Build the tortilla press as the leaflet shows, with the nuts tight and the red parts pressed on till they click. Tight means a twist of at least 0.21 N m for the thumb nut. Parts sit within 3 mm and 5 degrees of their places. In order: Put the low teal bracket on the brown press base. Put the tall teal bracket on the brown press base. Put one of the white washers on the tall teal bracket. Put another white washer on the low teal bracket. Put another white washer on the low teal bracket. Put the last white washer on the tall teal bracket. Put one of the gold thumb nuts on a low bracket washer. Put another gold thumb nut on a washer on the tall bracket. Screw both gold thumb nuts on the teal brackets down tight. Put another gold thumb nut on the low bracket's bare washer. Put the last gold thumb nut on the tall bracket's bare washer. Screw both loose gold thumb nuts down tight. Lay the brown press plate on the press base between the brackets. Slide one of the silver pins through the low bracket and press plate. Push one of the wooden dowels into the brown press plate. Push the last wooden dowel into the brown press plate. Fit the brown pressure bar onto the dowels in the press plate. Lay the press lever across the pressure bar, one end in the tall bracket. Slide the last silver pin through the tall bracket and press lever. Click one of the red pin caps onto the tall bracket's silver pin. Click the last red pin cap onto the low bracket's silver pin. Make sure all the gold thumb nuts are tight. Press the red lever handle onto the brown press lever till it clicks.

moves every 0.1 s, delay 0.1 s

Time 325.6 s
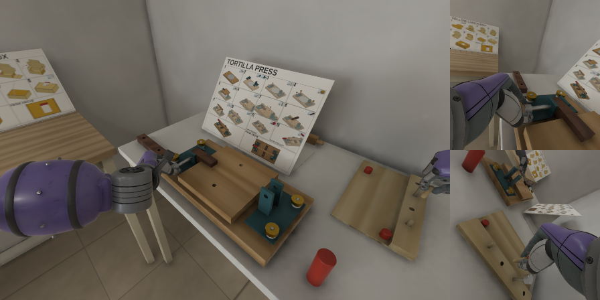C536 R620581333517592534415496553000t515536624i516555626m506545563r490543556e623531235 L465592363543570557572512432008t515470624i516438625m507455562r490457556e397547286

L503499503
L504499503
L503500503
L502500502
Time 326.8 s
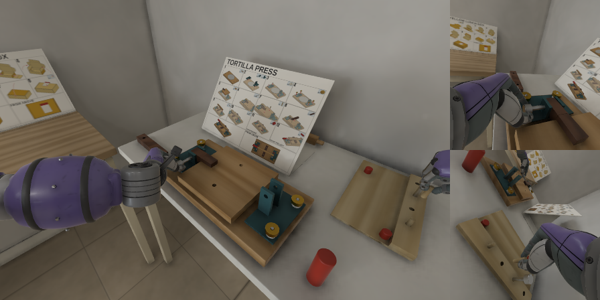C536 R620581333517592534415496553000t515536624i516555626m506545563r490543556e623531235 L468592366543570557572512432008t516470624i516438625m507455562r490457556e400548288

L507499508
L508499507
Rt503514495 L507500507
L506500507e507499507
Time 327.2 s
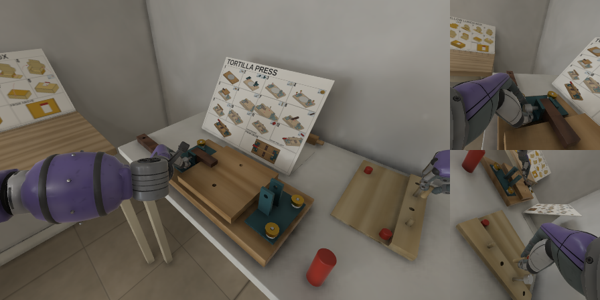C536 R620581333517592534415496553000t515536624i516555626m506545563r490543556e623531235 L472592370543570557572512432008t516470624i516438625m507455562r490457556e403549291

Re500496501 L505500505
L504500505
L504500504
L503500503
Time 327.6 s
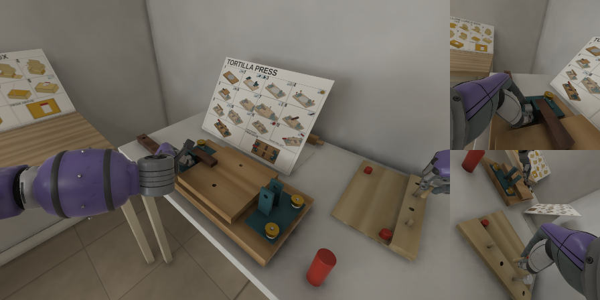C536 R620581333517592534415496553000t516536624i516556626m506545563r490543556e623530235 L474592372543570557572512432008t516470624i516438625m507455562r490457556e406549294

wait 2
Lt502487496i501512496
Lt501496499i501504499
Lt500501500i500499500
Lt500501500i500499500
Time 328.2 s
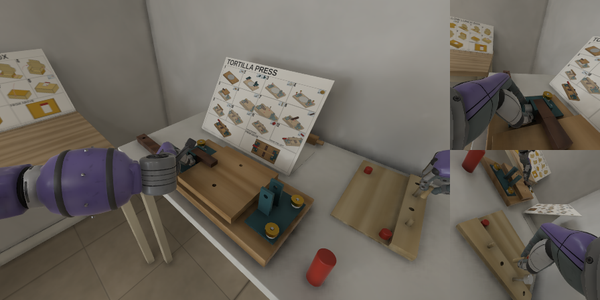C536 R620581333517592534415496553000t516536624i516556626m506545563r490543556e623530235 L474592373543570557572512432009t515470624i515438625m507455562r490457556e406549294

Lt500502500i500498500
Lt500502500i500498500
Lt500505500i500495500m500500502r500501501
Rt501513496 Lt500504500m500501506r500502505
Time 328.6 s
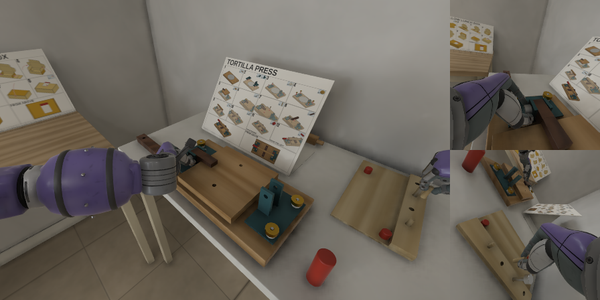C536 R620581333517592534415496553000t516536624i516556626m506545563r490543556e623530235 L474592373543570558572512432013t515473624i515435626m507455562r490457556e406549294

Lt500502500m500502507r500503507
Lm500501507r500502507
Lm500500503r500501505
Lm500500502
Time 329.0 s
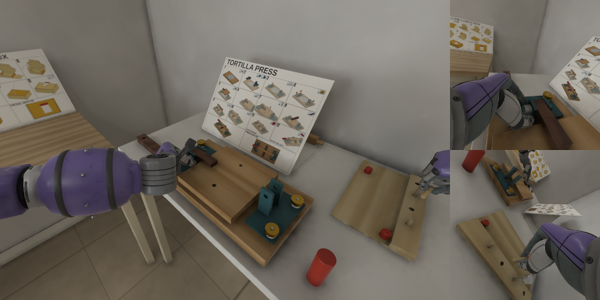C536 R620581333517592534415496553000t516536624i516556626m506545563r490543556e623530235 L474592373543570557572512432017t515476624i515431626m507457571r490460564e406549294

Lm499500502
L498495498r500500501
L496490496m500500502
L495488495m500499502
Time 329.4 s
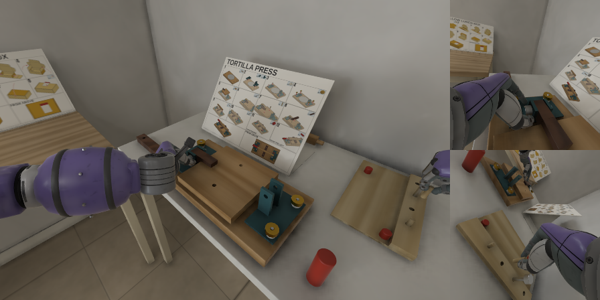C536 R620581333517592534415496553000t516536624i516556626m506545563r490543556e623530235 L474590372543570558572512432017t515476624i515431626m506457572r490460566e406549294

L496488495
L497492497
hold
hold
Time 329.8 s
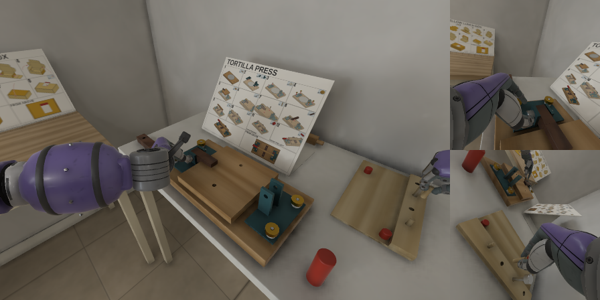C536 R620581333517592534415496553000t516536624i516556626m506545563r490543556e623530235 L472587370543570557572512432017t515476624i515431626m506456574r490460566e403547292

hold
hold
hold
L501500500
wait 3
R486500505
R471500509
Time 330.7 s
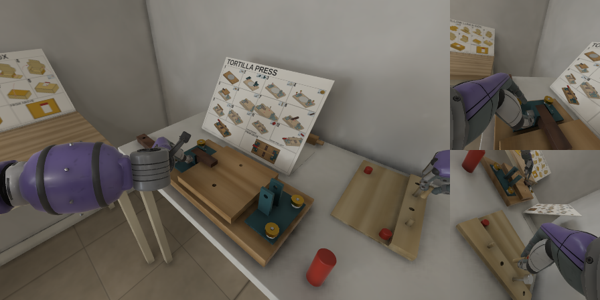C536 R620581333517592534415496553000t516536624i516556626m506545563r490543556e623530235 L472587370543570557572512432017t515476624i515431626m506456574r490460566e404547292

R457499514
R447499517
R441499518e492492522
R440499519e489488526
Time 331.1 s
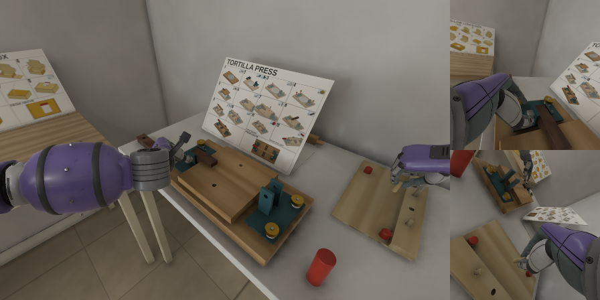C536 R602581339517592534415496553000t516536624i516556626m506545563r490543556e622529239 L472587370543570557572512432017t515476624i515431626m506456574r490460566e404547292

R440499519500500501500 L500500500
R439499519499500501500
R439500518t500514495e479492535
R440499518e476489534
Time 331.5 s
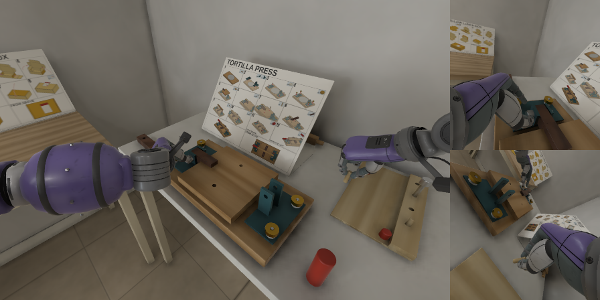C536 R576581347516593533415496553000t516536624i516556626m506545563r490543556e615525252 L472587370543570557572512432017t515476624i515431626m506456574r490460566e404547292

R440499518e472490535
R441498519e468492535
R439500519e464493534
R441498519e461494532
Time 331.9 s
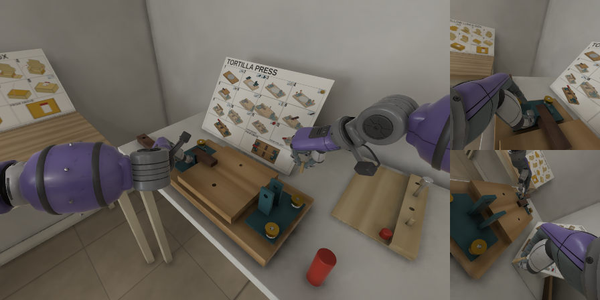C536 R549581355516593533415496553000t515537624i516556626m506545563r490543556e603521268 L472587370543570557572512432017t515476624i515431626m506456574r490460566e404547292

R441499518500500501500e458499531
R444499517e458502527
R454499514e463500520
R465499511
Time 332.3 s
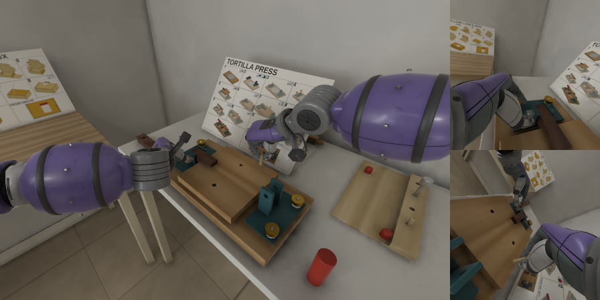C536 R524580362516593532415496553000t515537624i516556626m506545563r490543556e585519281 L472586370543570557572512432017t515476624i515431626m506456574r490460566e404547292

R482500506
R495501501
R500499500
hold
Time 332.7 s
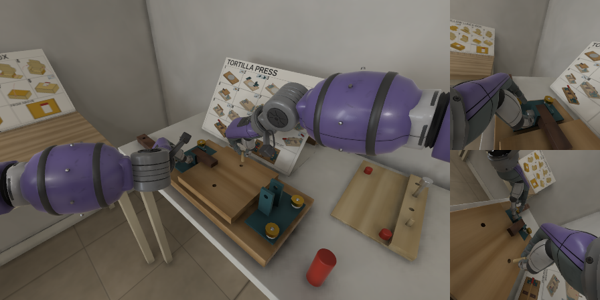C536 R514580365516593532415496553000t515537624i516556626m506545563r490543556e577520285 L472587370543570557572512432017t515476624i515431626m506456574r490460566e404547292

R500501500
R499506498501500501500
R498511496t502513496
R498509498501500501500
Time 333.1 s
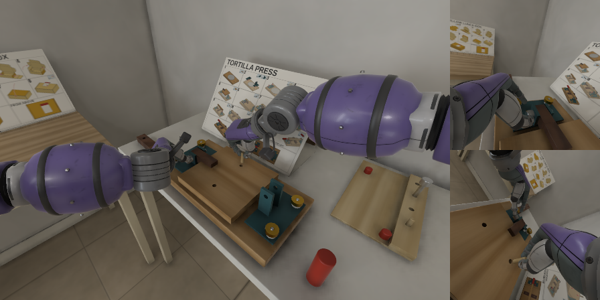C536 R514582365515593533415494553000t515537624i516556626m506545563r490543556e577521285 L472587370543570557572512432017t515476624i515431626m506456574r490460566e404547292

R499505501
R500504503
R500504503
hold
